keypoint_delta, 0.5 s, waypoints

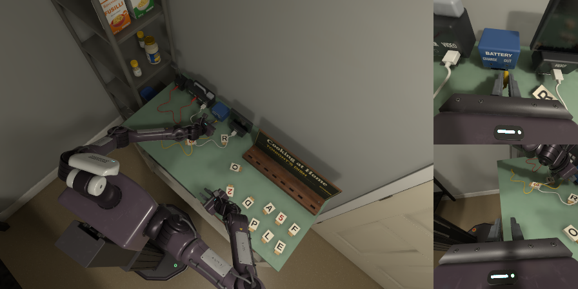R -33 1236 305, -58 59 57, 70 0 71, 21. L 14 1341 742, 53 59 61, 75 0 -66, 11. Base. Camera 1389, 2 91 41, 100 -2 0

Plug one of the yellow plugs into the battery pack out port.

R500500500500500500500500500 L514501514492500507508500493 B500500500
